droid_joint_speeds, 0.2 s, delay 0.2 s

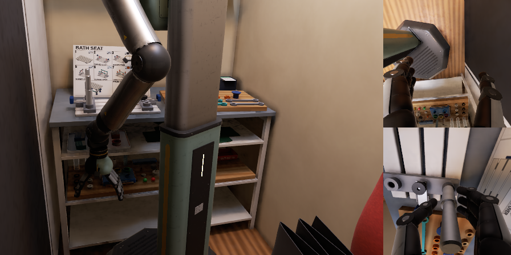R joints 64 49 -86 90 -75 -17 149, 503 -304 917, 0 -1 -100, 93 -36 0, 41, tips 0 -29 145, 23 27 146, 0 30 147, -23 27 146. L joints -49 1 0 98 0 -48 -131, 75 251 671, 0 2 -100, 66 75 2, 126, tips 0 76 145, 23 -74 147, 0 -74 147, -23 -74 147. Torso joints 900. Base. Camera -772 791 1301, 60 -72 -35, -75 -65 6

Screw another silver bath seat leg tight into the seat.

[0.23, -0.01, -0.34, 0.01, 0.12, 0.12, -2.10, 0.68, 0.000, 0.000, 0.000, 0.000, 0.000, 0.000, 0.000, 0.000, 0.000, 0.000, 0.000, 0.000, 0.00, 0.00, 0.00, 0.00, 0.00, 0.00, 0.00, 0.00, 0.000, 0.000, 0.000, 0.000, 0.000, 0.000, 0.000, 0.000, 0.000, 0.000, 0.000, 0.000, -0.001, 0.000, 0.000, 0.00]
